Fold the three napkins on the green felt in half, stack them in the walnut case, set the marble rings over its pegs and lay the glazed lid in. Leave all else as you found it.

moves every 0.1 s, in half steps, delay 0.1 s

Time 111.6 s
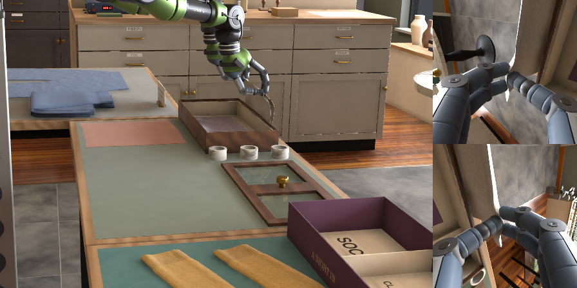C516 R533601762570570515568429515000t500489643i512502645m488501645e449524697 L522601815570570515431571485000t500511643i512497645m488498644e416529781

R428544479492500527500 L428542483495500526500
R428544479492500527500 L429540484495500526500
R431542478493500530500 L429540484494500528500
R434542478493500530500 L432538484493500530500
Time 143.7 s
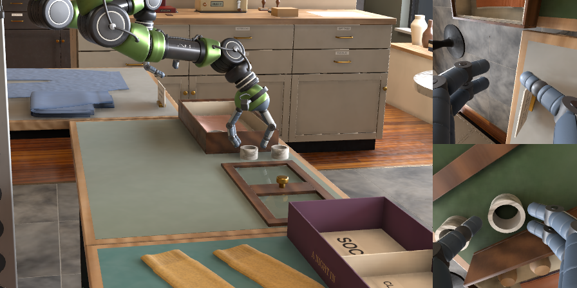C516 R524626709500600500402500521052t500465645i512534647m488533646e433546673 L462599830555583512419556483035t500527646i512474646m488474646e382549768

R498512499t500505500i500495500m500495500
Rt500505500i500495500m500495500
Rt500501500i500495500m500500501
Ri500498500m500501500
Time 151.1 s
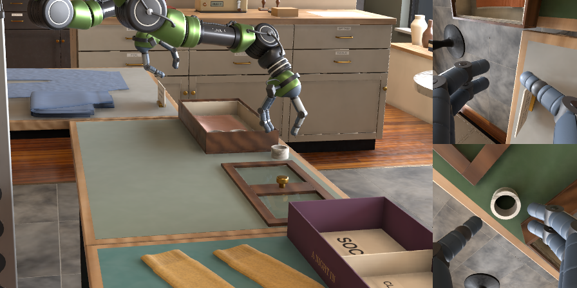C516 R544616712500600500411500545053t500465645i512534647m488534647e454538683 L462599830555583512419556483035t500527646i512474646m488474646e382549768

R500552497
R498546499t500504500i500496500m500496500
R498534499t500505500i500495500m500495500
R497522498t500505500m500495500
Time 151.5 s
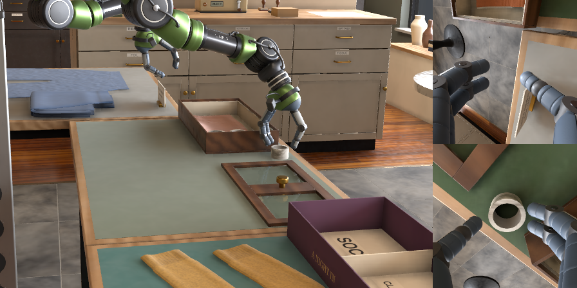C516 R545626712500600500411500545052t500465645i512534647m488534647e458536684 L462599830555583512419556483035t500527646i512474646m488474646e382549768

R498510499t500505500i500495500m500495500
Rt500505500i500495500m500495500
Rt500505500i500495500m500494500
Rt500502499i500499499m500498499
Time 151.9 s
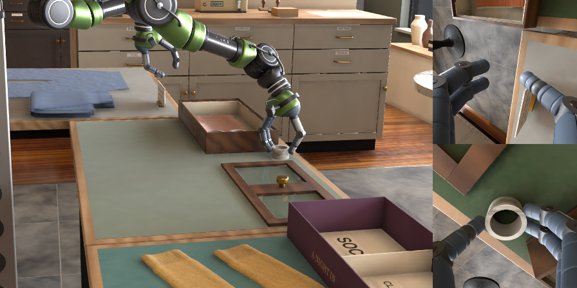C516 R544629712500600500411500545041t500471646i512528647m488529647e459535685 L462598830555583512419556483035t500527646i512474646m488474646e382549768

Rt500506498i500496499m500495499
Rt500511497i500493498m500493498
Ri500492498m500492498
Rt500511497i500491498m500491498
R498490499
R498478499
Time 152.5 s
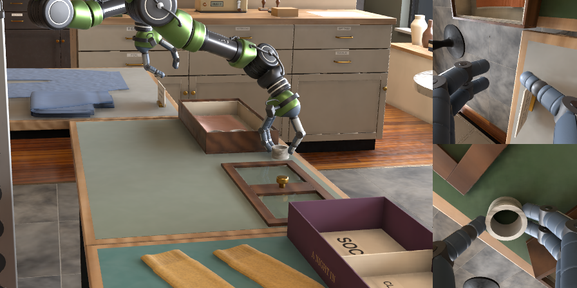C516 R544629712500600500411500545039t500472645i512528646m488528647e459535685 L462599830555583512419556483035t500527646i512474646m488474646e382549768

R497458500
R495440504
R489426514500506500500
R480422530500512500500
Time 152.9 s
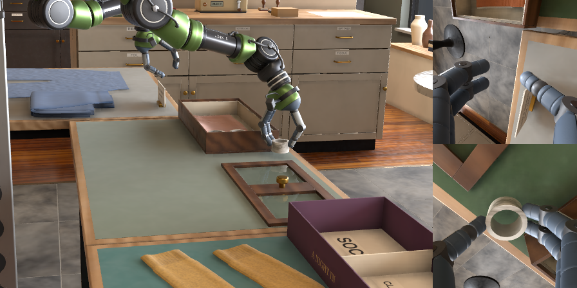C516 R544624712500600500411500546039t500472645i512528646m488528647e456537684 L462599830555583512419556483035t500527646i512474646m488474646e382549768

R469432554500522500500
R460448573500528500500
R453472590500534500500
R450490593500536500500
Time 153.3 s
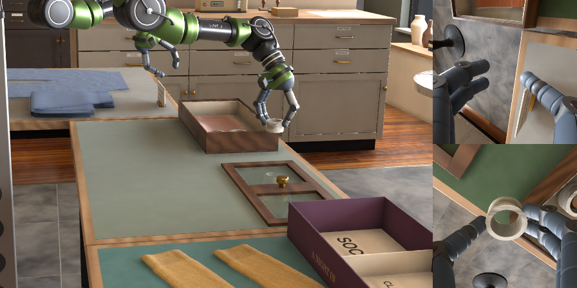C516 R540612720500600500416500555039t500472645i512528646m488528647e452538686 L462598830555583512419556483035t500527646i512474646m488474646e382549768

R454506581500532500500
R465514564500526500500
R478512536
hold
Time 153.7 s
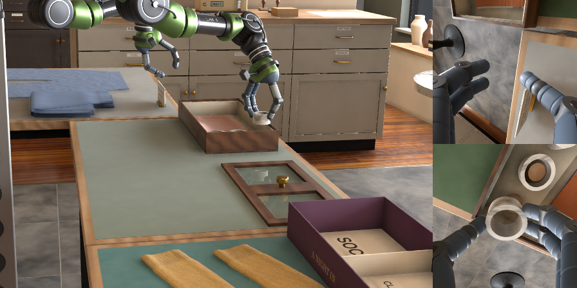C516 R533612733501600500428500569039t500472645i512528646m488528647e454535694 L462599830555583512419556483035t500527646i512474646m488474646e382549768

R496500502502502501500
hold
hold
R500508497
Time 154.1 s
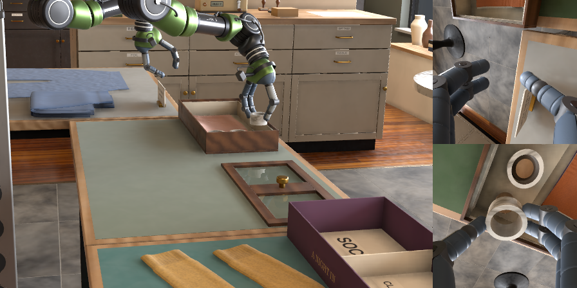C516 R531613737500600500431500572039t500472645i512528646m488528647e455534696 L462599830555583512419556483035t500527646i512474646m488474646e382549768

R500518497
R498534496
R497544498
R497546498
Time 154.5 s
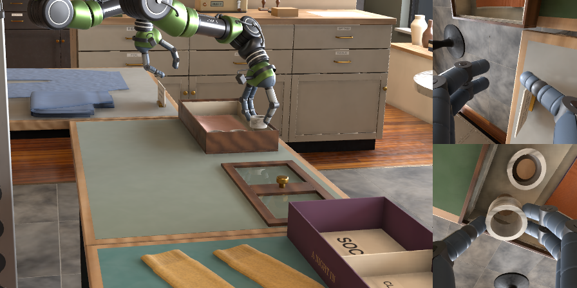C516 R531616737500600500431500572039t500472645i512528646m488528647e456533697 L462599830555583512419556483035t500527646i512474646m488474646e382549768

R498540499
R498528499
R498516499
R498508499
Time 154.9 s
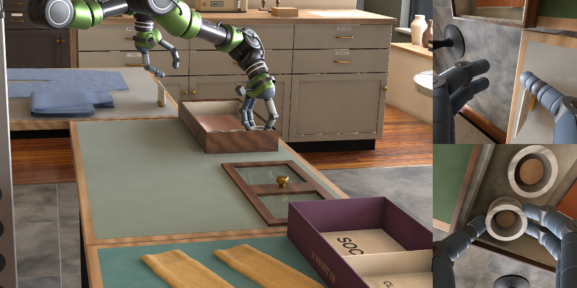C516 R531623737500600500431500572039t500472645i512528646m488528647e459530700 L462599830555583512419556483035t500527646i512474646m488474646e382549768

R498504499t500507499i500493499m500493499
Rt500503500i500498500m500497500
Rt500499500i500501500m500501500
Rt500498500i500502500m500502500
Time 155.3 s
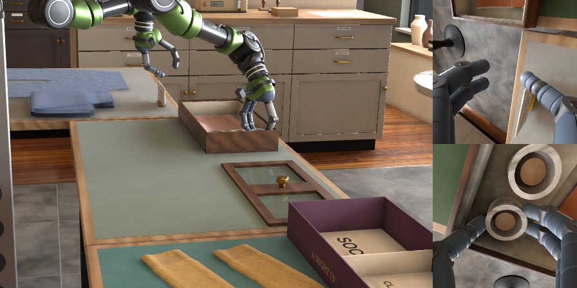C516 R531625737500600500431500572039t500472645i512528646m488528647e460529700 L462599830555583512419556483035t500527646i512474646m488474646e382549768

Rt500497500i500503500m500504500
Rm500503500
Ri500502500
Rt500499500
Rt500499500
Rt500499500
Rt500499500
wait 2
R498488496
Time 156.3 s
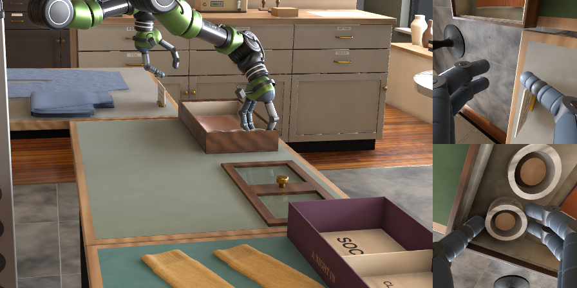C516 R531625737500600500431500572047t500467645i512531647m488532647e460529700 L462599830555583512419556483035t500527646i512474646m488474646e382549768

R498474496
R499454492
R499442482500498500500t500504500i500496500m500495500
R502442451500496500500t500502500i500498500m500497500
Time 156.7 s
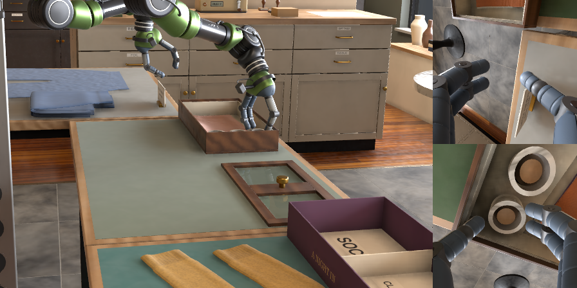C516 R531620736500600500431500572047t500467645i512531647m488532647e457531698 L462599830555583511419556483035t500527646i512474646m488474646e382549768

R504454418500494500500t500506499i500495499m500494499
R509470389500490500500t500501500i500499500m500498500
R511482373500488500500t500505499i500496499m500496499
R512492364500488500500t500500501i500499501m500499500
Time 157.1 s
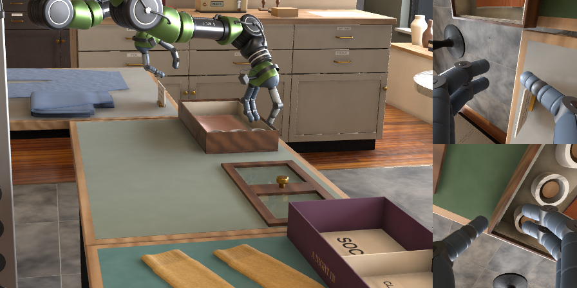C516 R532612722500600500428500569039t500472645i512528646m488527647e450538688 L462599830555583511419556483035t500527646i512474646m488474646e382549768

R511500363500488500500t500503500i500498500m500497500
R511504363498488499500t500499500i500500501m500501500
R509506364498488499500t500499500
R509506364498488499500
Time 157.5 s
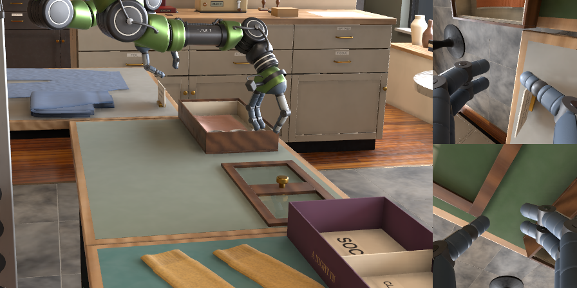C516 R534612698500600501423499564036t500473645i512527647m488526646e443544676 L462598830555583511419556483035t500527646i512474646m488474646e382549768

R511506363500488500500
R511506363500488500500
R511504363498488499500
R509506364498488499500
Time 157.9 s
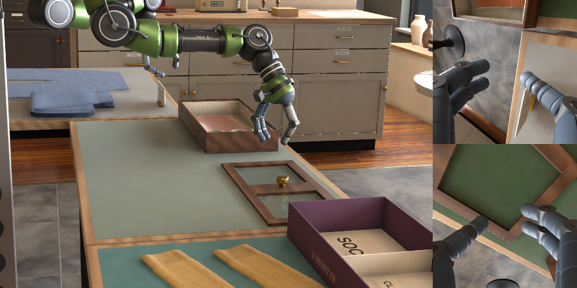C516 R537614674499600501418499558038t500472645i512527647m488527646e439546669 L462598830555583512419556483035t500527646i512474646m488474646e382549768

R510506367498488499500
R510504377498490499500
R509504392498490499500
R507502418
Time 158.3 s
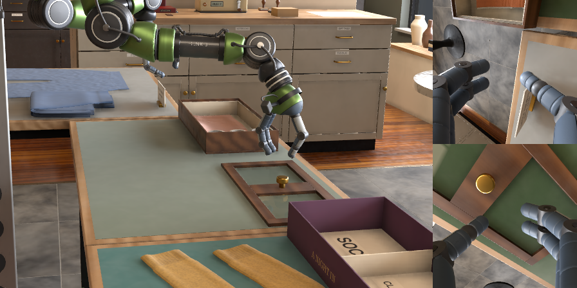C516 R539615652500600500415500552038t500472645i512527647m488527646e438546663 L462598830555583512419556483035t500527646i512474646m488474646e382549768

R504500445500496500500
R500500470500498500500
hold
hold
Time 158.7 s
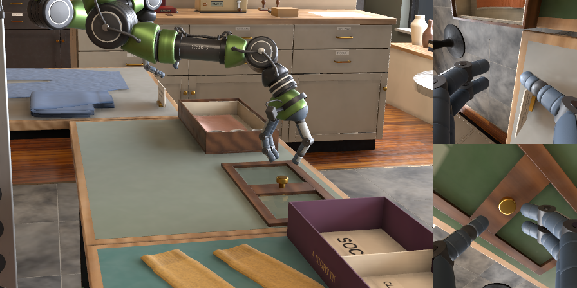C516 R540615642500600500413499550038t500472645i512527647m488527646e440545661 L462598830555583512419556483035t500527646i512474646m488474646e382549768

hold
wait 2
R499514504
R498532506
R498548506500498497500
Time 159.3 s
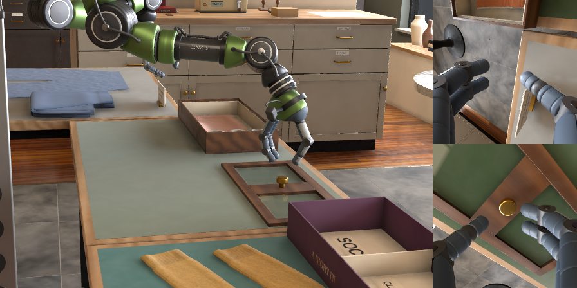C516 R539616642500600500413500550038t500472645i512527647m488527646e440545661 L462598830555583512419556483035t500527646i512474646m488474646e382549768

R499554504
R498554503
R499548502500500500500t500504500i500495499m500496500
R497538500i500494499
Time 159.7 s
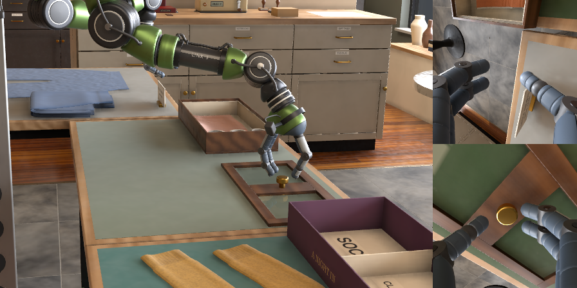C516 R540625643500600500413500549038t500472645i512527647m488527646e441545661 L462598830555583512419556483035t500527646i512474646m488474646e382549768

R500526500t500504500i500494500m500495500
Rt500504500i500495500m500496500
Rt500504500i500496500m500496500
Rt500504500i500495500m500496500
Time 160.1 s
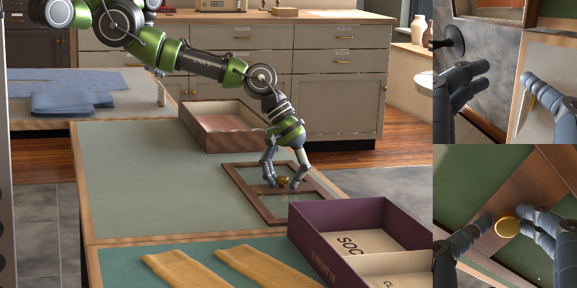C516 R540631643500600500413500549028t500477645i512521647m488522646e444544661 L462598830555583512419556483035t500527646i512474646m488474646e382549768

Rt500504500i500495500m500496500
Rt500504500i500500501m500496500
R498502499t500499500i500501500m500496500
Rt500501500i500499500m500500501
Rt500507497i500493498m500495498
Rt500515494i500488496m500490496
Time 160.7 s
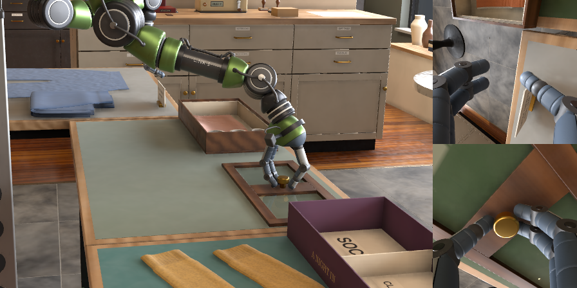C516 R540630643500600500413500549022t500480645i512519647m488518647e444544661 L462598830555583512419556483035t500527646i512474646m488474646e382549768

Rt500520491i500484494m500486494
Rt500518492i500486495m500487495
R497498500
R497490500t500517493
R496480502
R498460506
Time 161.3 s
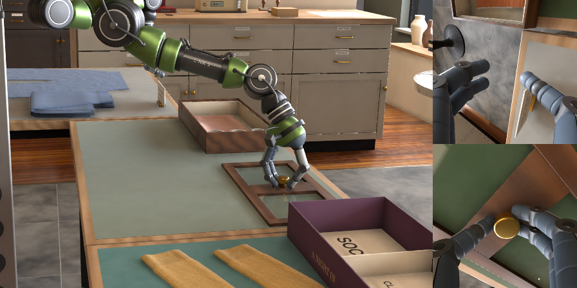C516 R540631643500600500413500549017t500482644i512516646m488516646e444544661 L462598830555583512419556483035t500527646i512474646m488474646e382549768

R495442514
R492430527
R490424537
R488428543
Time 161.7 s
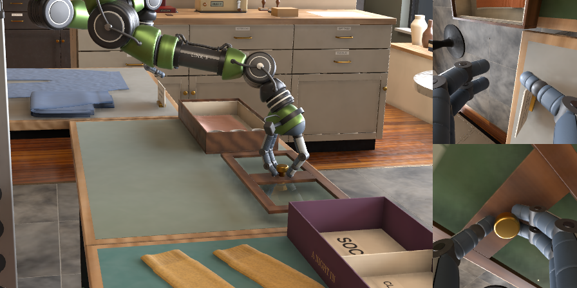C516 R539624645500600500413500549017t500482644i512516646m488516646e440545661 L462598830555583512419556483035t500527646i512474646m488474646e382549768

R488436543
R491452536
R492468524
R496482512501500498500
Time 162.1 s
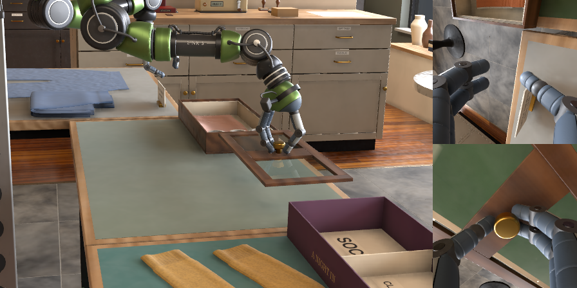C516 R537612653500600500413501549017t500482644i512516646m488516646e436546663 L462598830555583512419556483035t500527646i512474646m488474646e382549768

hold
hold
hold
R494496515
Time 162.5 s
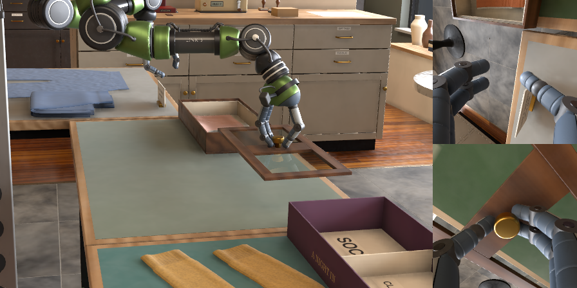C516 R537610654501600500413501549017t500482644i512516646m488516646e435547663 L462598830555583512419556483035t500527646i512474646m488474646e382549768

R489496534
R481496568
R475496596
R471496618
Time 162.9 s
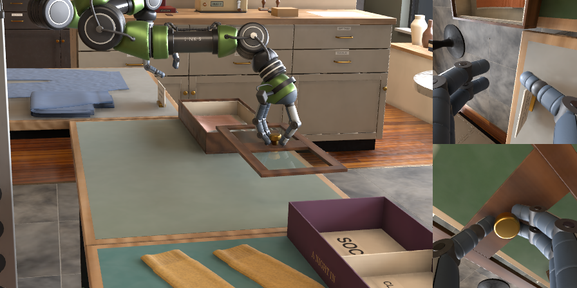C516 R536610659501600500413501549017t500482644i512516646m488516646e433547664 L462598830555583512419556483035t500527646i512474646m488474646e382549768

R468496629500500497500
R467496630
R466496632
R467496630
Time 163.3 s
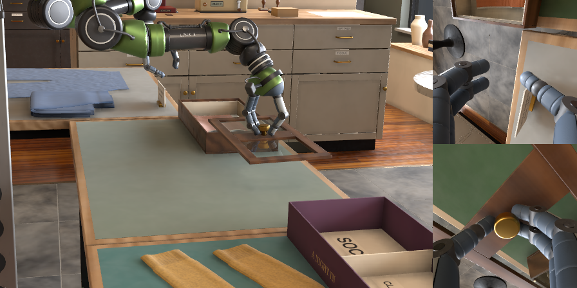C516 R531610681502600500413502549017t500482644i512516646m488516646e431547668 L462598830555583512419556483035t500527646i512474646m488474646e382549768

R467496630501500498500
R467496630
R466496632
R466496632
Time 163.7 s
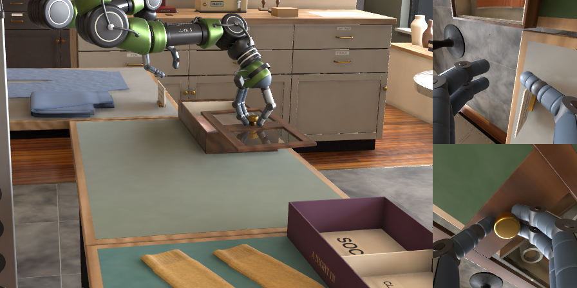C516 R524609707503600500413503549017t500482644i512516646m488516646e432547672 L462599830555583512419556483035t500527646i512474646m488474646e382549768

R469494632501500498500
R467496630
R467496630
R468496626501500498500
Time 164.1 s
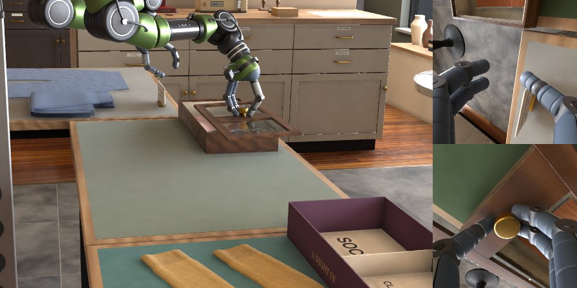C516 R520609728504600499413504549017t500482644i512516646m488516646e436545681 L462599830555583512419556483035t500527646i512474646m488474646e382549768

R470496620
R471498611
R473498602
R476500592501500498500
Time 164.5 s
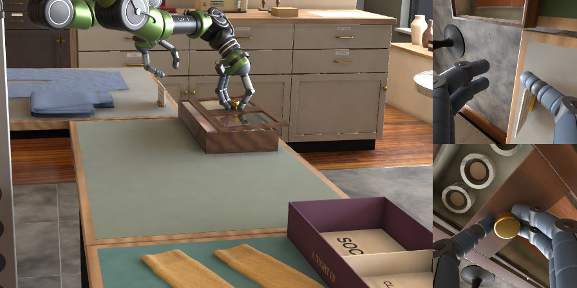C516 R514610750505600500413505549017t500482644i512516646m488516646e441540694 L462599830555583512419556483035t500527646i512474646m488474646e382549768

R479504582
R482510567498500499500
R486514552t500516494m500486495
R490516537
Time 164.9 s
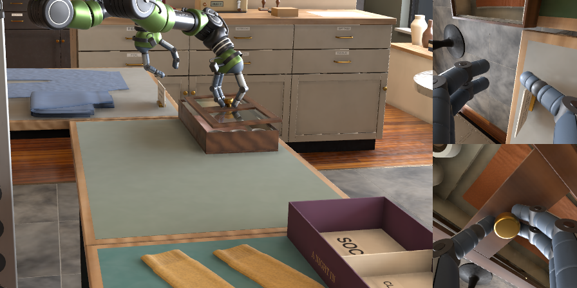C516 R511611765506600499413505549017t500482644i512516646m488516646e445534705 L462599830555583512419556483035t500527646i512474646m488474646e382549768

R492514527501500498500
R494506521
R494500515
R495496514
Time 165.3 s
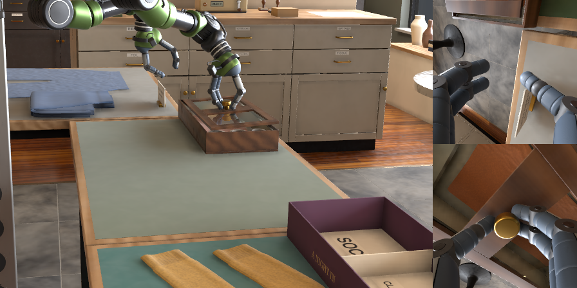C516 R509614772506600499413506549017t500482644i512516646m488516646e447529712 L462599830555583512419556483035t500527646i512474646m488474646e382549768

R494498511
R497498510
R498500506502500501500
R498502503504500501500
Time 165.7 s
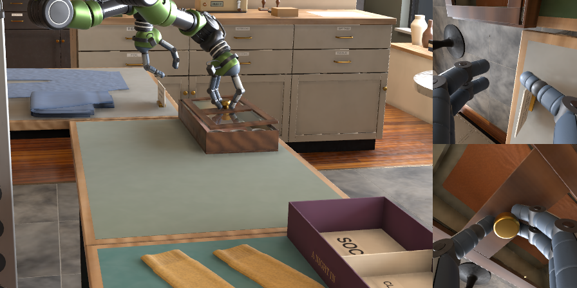C516 R509614774506600499413506549017t500482644i512516646m488516646e448526715 L462599830555583511419556483035t500527646i512474646m488474646e382549768

R497502500
R497502498504500501500
R495502496
R491500496
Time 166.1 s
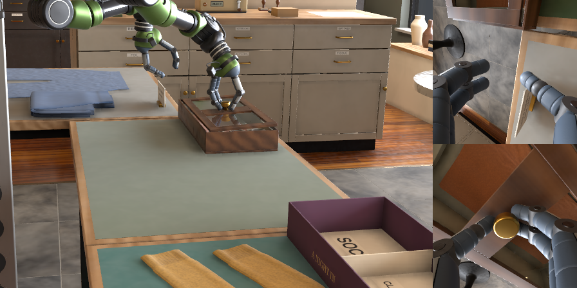C516 R509615774506600501413504549017t500482644i512516646m488516646e448526715 L462599830555583511419556483035t500527646i512474646m488474646e382549768

R489498494
R489498494500500503500
R494502495
R498506496500500507500
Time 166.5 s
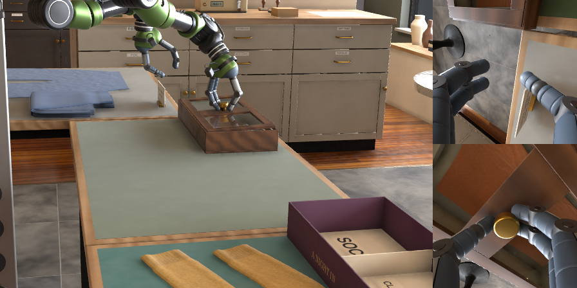C516 R507616774505600501413504549017t500482644i512516646m488516646e447528714 L462599830555583511419556483035t500527646i512474646m488474646e382549768

R500508497500500507500
R500506497500500507500
R500504497499500504500
hold
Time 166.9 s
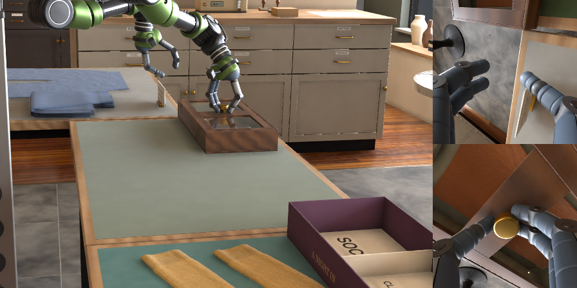C516 R507618774501600501413500549017t500482644i512516646m488516646e449525716 L462599830555583511419556483035t500527646i512474646m488474646e382549768

hold
hold
R500502497t500513496i500490497m500490496
Rt500504499i500497499m500496499
Rt500499500i500501500m500501500
